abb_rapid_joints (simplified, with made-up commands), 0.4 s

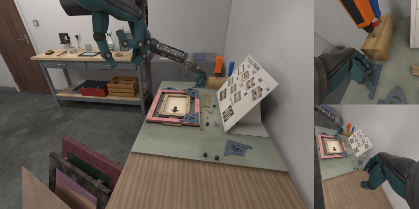R joints 94 105 -98 122 113 -58 -46, 381 -401 1299, 0 0 -100, 57 82 0, 34, tips 15 22 124, 24 71 125, 6 71 125, -10 40 66. L joints -17 12 11 85 -20 -49 66, 353 482 872, 0 0 -100, -50 -86 0, 25, tips 15 -27 124, 24 -66 125, 6 -67 125, -10 -40 66. Torso joints 650. Base. Camera 598 -671 1392, -41 75 -52, 89 45 -5
T_ROB_R: MoveAbsJ [93.7,104.5,-98.0,121.6,112.5,-58.4,-46.0], v10, fine, tool0;
T_ROB_R: g_MoveTo 34.2;
T_ROB_R: Set_thumb [14.7,21.9,124.3];
T_ROB_R: Set_index [23.9,71.2,125.3];
T_ROB_R: Set_middle [6.2,71.1,125.0];
T_ROB_R: Set_ring [-10.0,40.0,65.6];
T_ROB_L: MoveAbsJ [-17.2,11.8,11.3,84.9,-20.1,-49.0,65.7], v10, fine, tool0;
T_ROB_L: g_MoveTo 24.9;
T_ROB_L: Set_thumb [15.4,-26.7,124.2];
T_ROB_L: Set_index [24.1,-66.5,125.0];
T_ROB_L: Set_middle [6.0,-66.9,125.2];
T_ROB_L: Set_ring [-10.1,-40.2,65.8];
Set_torso [650.1];
Set_base [0.0,0.0,0.0];

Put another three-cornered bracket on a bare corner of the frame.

T_ROB_R: g_MoveTo 34.1;
T_ROB_R: Set_thumb [14.8,22.0,124.3];
T_ROB_R: Set_index [23.9,71.1,125.3];
T_ROB_R: Set_ring [-10.0,39.9,65.7];
T_ROB_L: MoveAbsJ [-17.0,11.7,11.2,84.4,-20.3,-48.6,65.8], v10, fine, tool0;
T_ROB_L: g_MoveTo 17.1;
T_ROB_L: Set_thumb [15.3,-30.8,124.2];
T_ROB_L: Set_index [24.1,-62.5,125.0];
T_ROB_L: Set_middle [6.0,-61.9,125.2];
T_ROB_L: Set_ring [-10.1,-40.6,65.1];
